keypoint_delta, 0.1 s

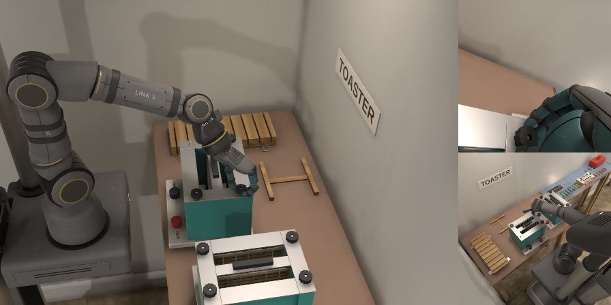R 29 840 854, -1 100 0, 88 1 -47, 18, tips 11 25 104, 18 56 105, 3 55 104. Base. Camera 1009, 0 65 76, 100 0 0

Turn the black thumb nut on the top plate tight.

R500499501526500502479500495t503516494i499487496m501495498 B500500500
